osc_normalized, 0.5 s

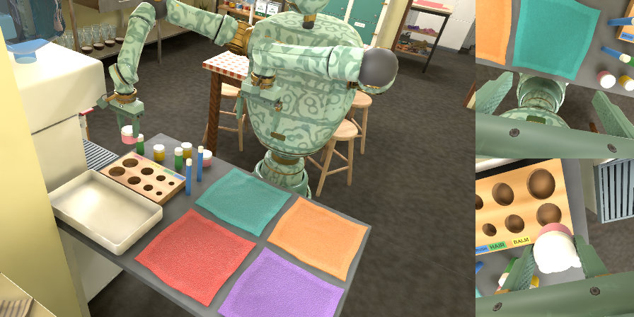R 473 -428 155, 0 0 -100, -1 -100 0, 53. L 348 -14 296, 0 0 -100, 0 -100 0, 110. Base. Camera 1211 352 816, -73 -35 -58, -50 86 11

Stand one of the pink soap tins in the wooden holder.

[0.425, 0.041, -0.217, 0.000, 0.000, 0.000, 0.11, 0.000, 0.000, 0.000, 0.000, 0.000, 0.000, -1.00, 0.000, 0.000, 0.000]
